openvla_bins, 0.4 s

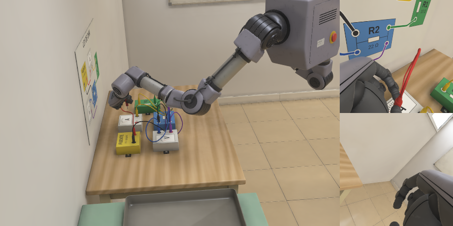R 445 -304 2261, -3 80 60, -57 -51 65, 10, tips 16 28 109, 22 64 110, 5 43 74, -11 40 66, -27 37 60. L -195 -48 1940, 43 40 81, 88 1 -47, 0, tips 14 -35 108, 22 -55 110, 5 -45 63, -12 -43 56, -28 -40 51. Base. Camera 918, -6 -90 -42

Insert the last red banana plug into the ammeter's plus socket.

128 128 128 128 128 128 28 128 128 128 128 128 128 128 128 128 128 128 128 128 128 128 132 132 129 128 128 128 0 128 128 128 128 128 128 128 128 128 128 128 128 128 128 128 128 128 128
